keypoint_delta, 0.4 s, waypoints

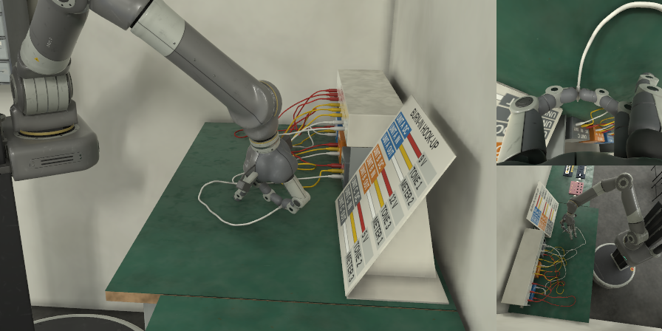R 77 531 1176, 23 91 33, -73 -7 68, 2, tips 0 -16 158, 30 110 169, 0 10 160, -30 113 166. Base. Camera 560, 0 35 94, 100 0 0

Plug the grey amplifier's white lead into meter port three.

R500498499497499503503500497t500509495i500499500m500487493r500488507 B500500500
